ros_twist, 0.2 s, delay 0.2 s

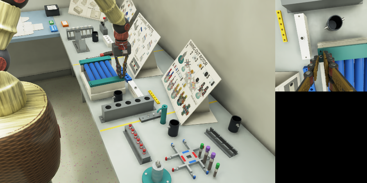R 583 308 124, 0 0 -100, -100 5 0, 13. Base. Camera 205 -851 886, 31 75 -59, 93 -36 3

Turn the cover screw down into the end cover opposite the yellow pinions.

twist: {linear: {x: -0.011, y: -0.008, z: -0.002}, angular: {x: 0.00, y: 0.01, z: 2.20}}
gripper: {position: 0.013}
cmd_vel: {linear: {x: 0.000, y: 0.000}, angular: {z: 0.00}}
